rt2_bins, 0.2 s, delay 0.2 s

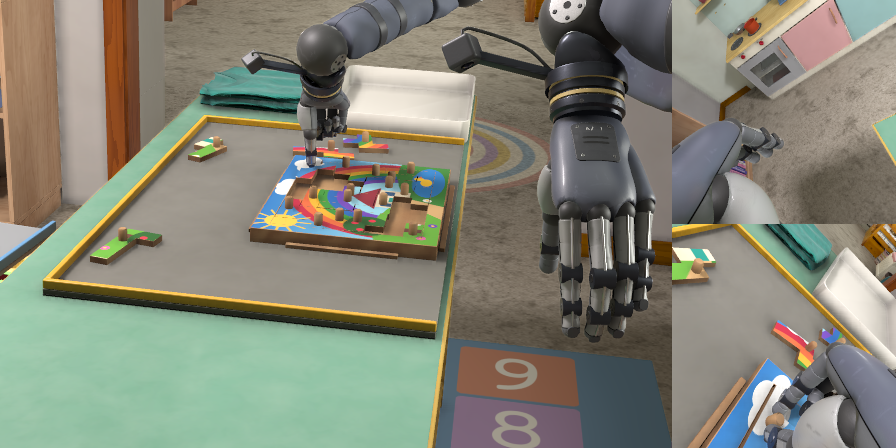R 405 -462 52, -2 -1 -100, -22 -98 2, 2, tips 15 33 124, 16 56 126, 7 44 71, -10 41 63, -22 39 56. L 359 430 231, 0 0 -100, -17 -99 0, 96, tips 15 12 123, 21 -106 124, 4 -106 125, -13 -107 122, -28 -104 102. Base. Camera 707 1185 595, -19 -91 -37, -98 19 5

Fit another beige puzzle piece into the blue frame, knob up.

0 128 128 127 128 128 128 255 128 128 128 128 128 128 128 128 128 128 128 128 128 128 128 128 128 128 128 128 128 0 128 128 128 128 128 128 128 128 128 128 128 128 128 128 128 128 128 128
